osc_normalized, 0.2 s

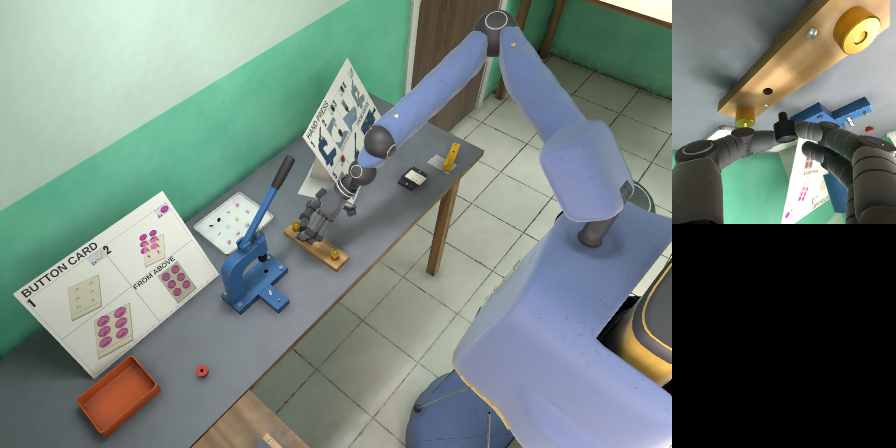R 712 176 80, 32 64 -70, -76 61 21, 26, tips 0 -21 159, 15 21 161, -15 34 169. Camera -38 702 1238, 47 -41 -78, -69 -73 -3

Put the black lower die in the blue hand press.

[-0.061, 0.187, 0.076, 0.015, -0.001, 0.178, 0.86, 0.000, 0.000, 0.000, 0.000, 0.000, 0.000, 0.000, 0.000, 0.000]
